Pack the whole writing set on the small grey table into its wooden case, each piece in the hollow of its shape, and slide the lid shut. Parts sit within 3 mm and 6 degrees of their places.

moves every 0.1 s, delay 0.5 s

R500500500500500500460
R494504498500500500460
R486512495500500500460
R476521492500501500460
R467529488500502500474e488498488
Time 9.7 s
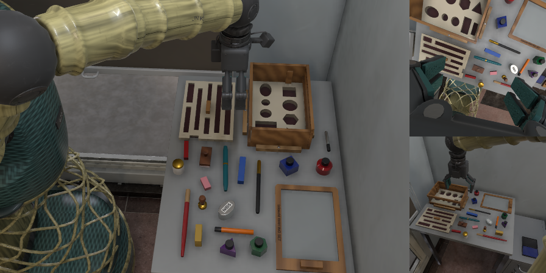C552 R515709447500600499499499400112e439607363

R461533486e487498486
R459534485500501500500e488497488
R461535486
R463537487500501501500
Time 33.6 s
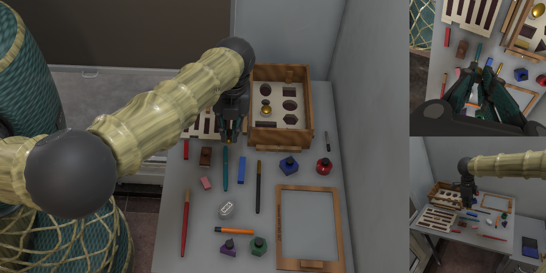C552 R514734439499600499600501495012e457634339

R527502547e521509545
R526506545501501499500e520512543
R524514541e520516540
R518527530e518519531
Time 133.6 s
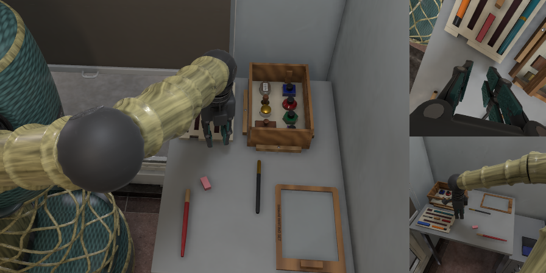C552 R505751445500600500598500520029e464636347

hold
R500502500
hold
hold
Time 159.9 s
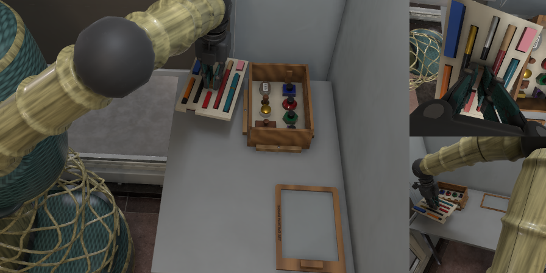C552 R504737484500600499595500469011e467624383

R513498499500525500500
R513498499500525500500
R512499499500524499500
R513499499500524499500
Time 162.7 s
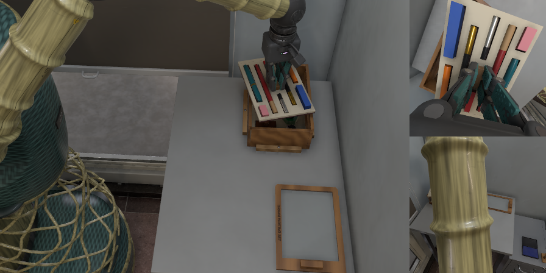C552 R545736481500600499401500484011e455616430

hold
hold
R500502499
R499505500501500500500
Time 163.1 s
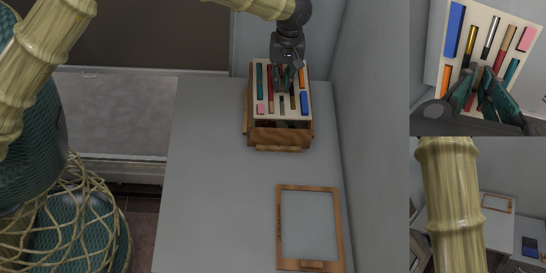C552 R548738481500600499400500506011e456619433

R499507500
R500508500
R500512500
R500517501
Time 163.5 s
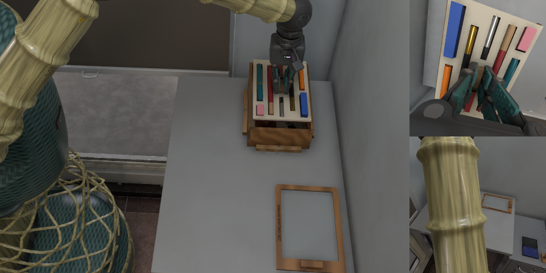C552 R548739481500600499400500507011e457619433

R500518500
R499516500
R499509500
hold
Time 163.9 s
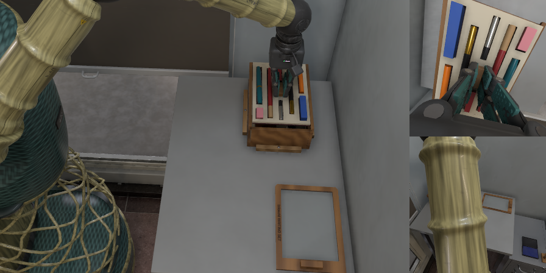C552 R548742480499600500400499507011e458620433

hold
hold
hold
R500500500500500500510
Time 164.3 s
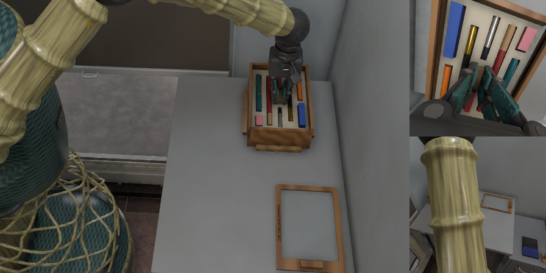C552 R548750481499600500400499507011e461623434

R500500500500500500503
hold
hold
hold
hold
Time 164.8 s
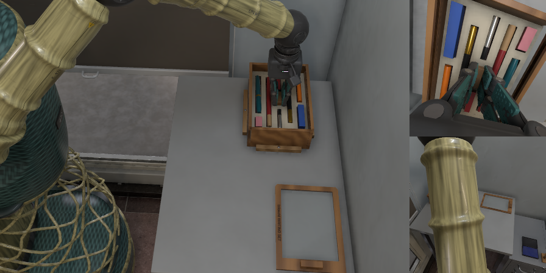C552 R548751481500600500400499507011e461623434

hold
R500491500e498496495
R500481498
R500476490500496500500
R501477480500492500514
R502486467500487500500
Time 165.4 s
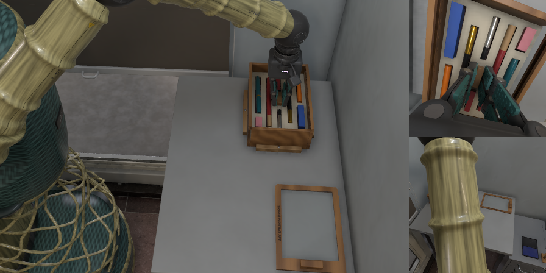C552 R548751481500600500400499507015e461624434

R502495458500484500500
R503499454500482500500e504496456
R503500454500482500500e505498455
R502500454500482500500e503499457
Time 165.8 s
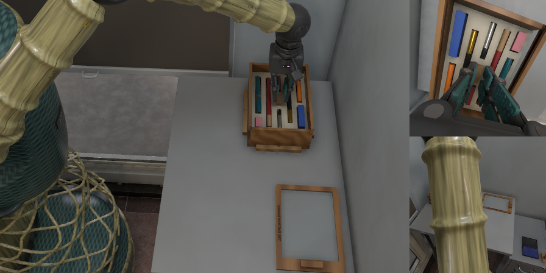C552 R548744479500600500400500504015e459620431

R502500454499482500500e501500458
R502499454499482500500
R502500454500482500500
R502500454500482500500
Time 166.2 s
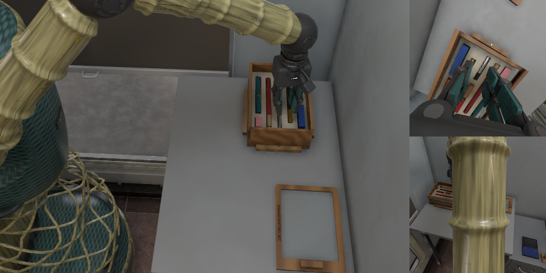C552 R550740459500600500403500478029e460617410

R503500454499482500500e499505459
R503500454499482500500e498506459
R502500454499482500500e496507460
R502500455499482500500e495508460
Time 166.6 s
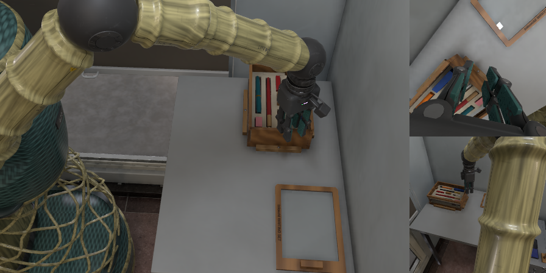C552 R552740441500600500411500455029e461617396

R502500455500482500500
R503500454500482500500
R503500454499482500500
R502499454499483500500e492512464
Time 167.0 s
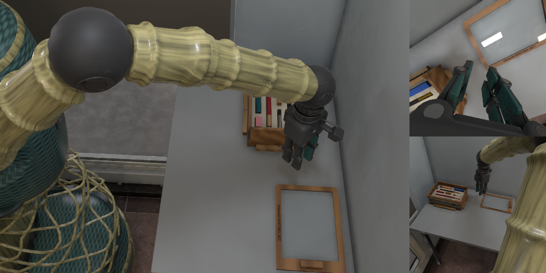C552 R554740418500600500429500429029e460620373

R502499455499483500500e492514463
R502501454500482500500
R503505456500482500500
R502516462499485500500
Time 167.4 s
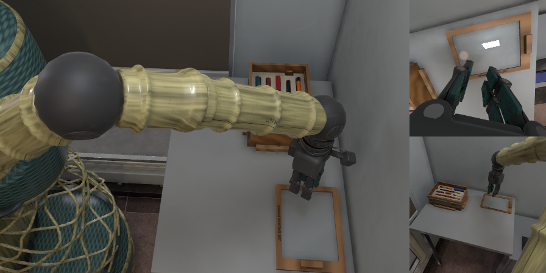C552 R555740400500600500449500414029e458623360

R501527470499488500500
R501530483499493500500e506518487
R501525493
R500514499
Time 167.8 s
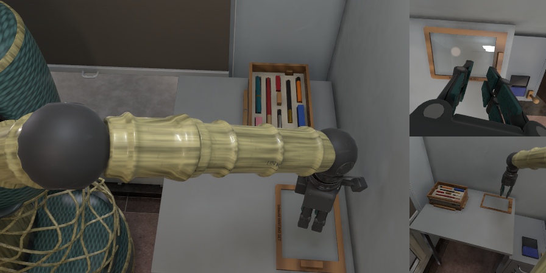C552 R557740380500600500474500404029e455629343

R499503501500500500500
hold
hold
R500507501
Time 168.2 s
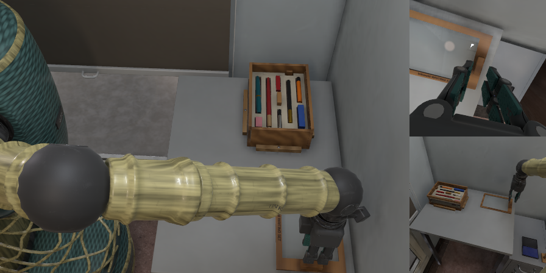C552 R558750367499600499492499400029e456637334

R500514502
R500518501
R500519500
R500515501
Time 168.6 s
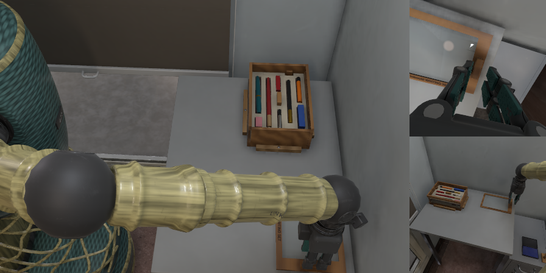C552 R558754366499600499492499400029e457638334

R500510501
R500505501
hold
hold
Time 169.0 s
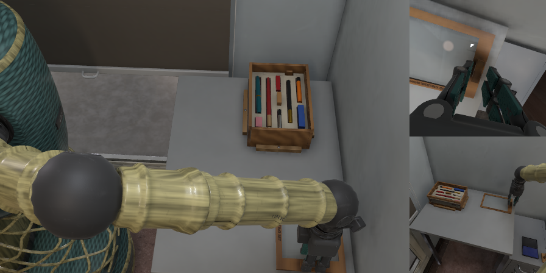C552 R558760366499600499492499400029e460641335

R500499500500500500472
hold
hold
hold
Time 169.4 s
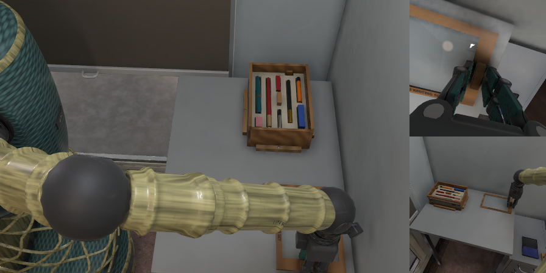C552 R558764367499600499492499400029e461642335

hold
hold
R499491501
R498481503e492492498
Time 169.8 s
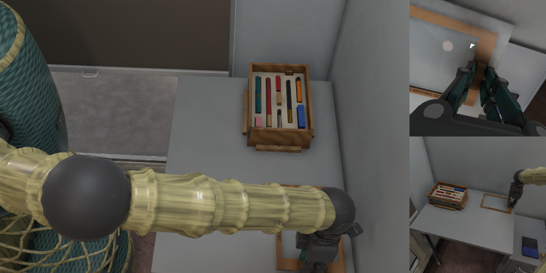C552 R558764366499600499492499400016e461642335

R494467511e487485500
R489459521e483477505
R482462532500499500500e484474511
R478471540e487475515
R477479542e490478516
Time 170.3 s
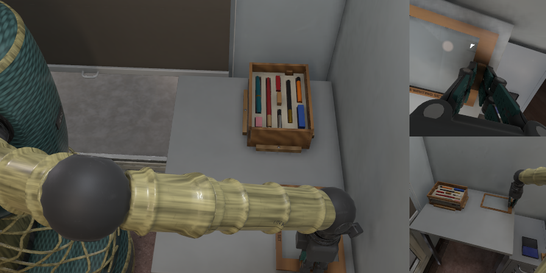C552 R558763366499600499492499400016e461641335

R479484539500500500500e492482515
R485495529e498490512
R492504519500500501500e504498508
R498508514
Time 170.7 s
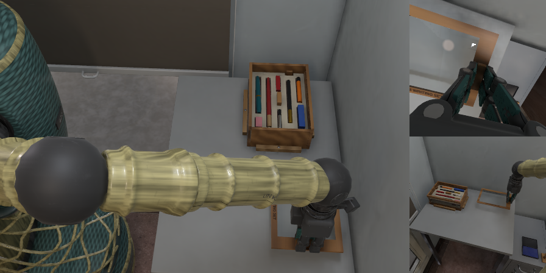C552 R551747377500600499493499400016e453629339

R501506513
R500502509
hold
R500499500
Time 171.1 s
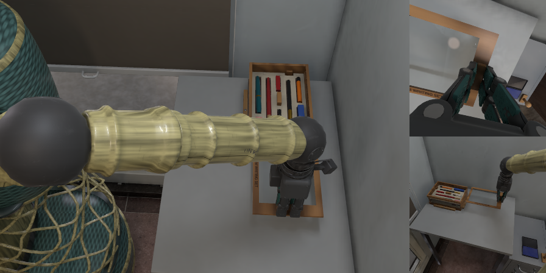C552 R544742390500600498493498400016e450624344

hold
R500499501501500500500
hold
R500499501
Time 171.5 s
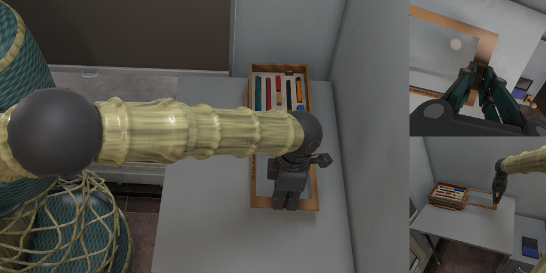C552 R543744396499600497493497400016e453624348

R500499504
R501499506
R500499505
R500500503
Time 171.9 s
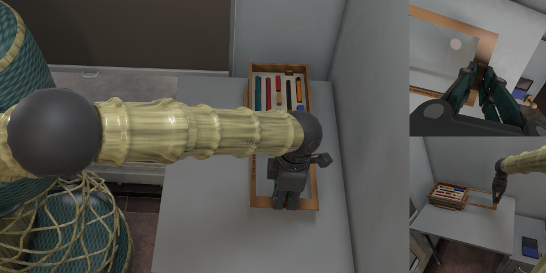C552 R543744396499600498493498400016e453624347

R500501501
R500502500
R500502500
R500501501
